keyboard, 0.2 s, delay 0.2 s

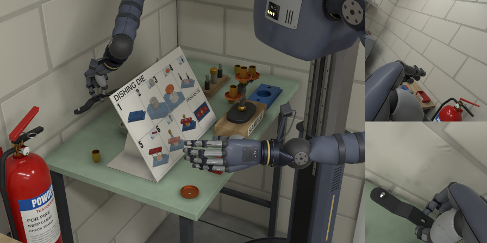R -289 809 1518, -1 100 0, -81 -1 59, 10, tips 16 30 124, 15 64 126, 7 45 63, -10 43 56, -22 42 51. L 38 685 1048, -81 18 56, 58 32 75, 96, tips 15 12 123, 21 -106 124, 4 -106 125, -13 -107 122, -28 -104 102. Base. Camera 989, -1 51 86, 100 2 0

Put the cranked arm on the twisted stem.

R> d1 r2 s1 x10 thumb -1 -1 1
